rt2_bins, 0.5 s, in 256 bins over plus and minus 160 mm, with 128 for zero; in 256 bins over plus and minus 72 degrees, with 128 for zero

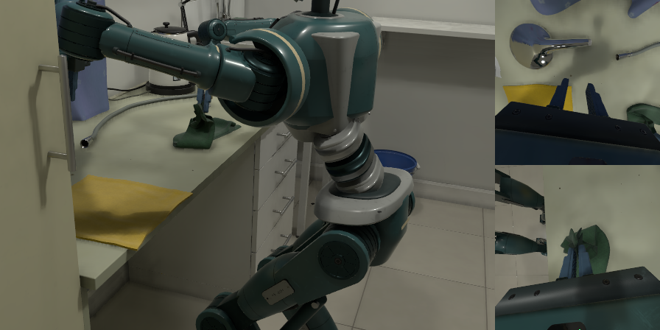R 388 -97 854, -13 40 -91, 94 34 2, 7. L 543 240 933, 18 0 -98, 1 -100 0, 34. Base. Camera -459 1154 1299, 46 -81 -37, -87 -50 3

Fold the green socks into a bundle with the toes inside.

0 148 98 98 155 139 112 238 128 128 128 128 128 128 177 128 128 128
